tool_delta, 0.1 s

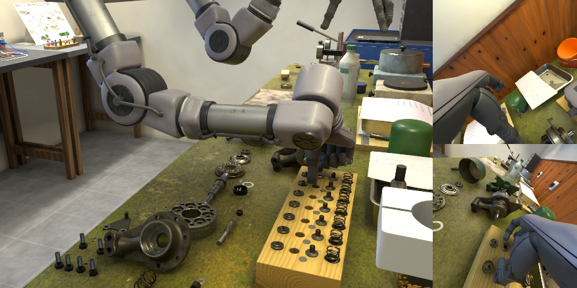R 200 358 760, -1 100 0, 52 0 85, 22, tips 16 21 109, 23 72 110, 5 44 74, -11 40 66, -27 38 59. L 286 84 920, 0 100 0, -93 0 37, 96, tips 15 12 123, 26 -105 124, 5 -106 125, -16 -106 122, -40 -102 103. Base. Camera 405, 0 35 94, 100 0 0

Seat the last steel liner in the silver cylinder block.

R499502505500500500501t500500500i500501500m500500500r500500500l500500500 L500500500 B500500500
